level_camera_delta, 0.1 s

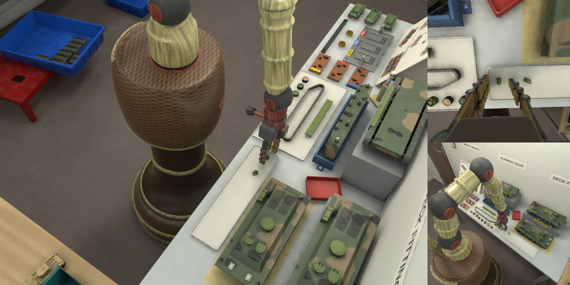R 181 1054 733, 0 100 0, -54 0 -84, 50. Base. Camera 1089, 0 80 59, 100 0 0

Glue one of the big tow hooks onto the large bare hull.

R500505499500500500471 B500500500
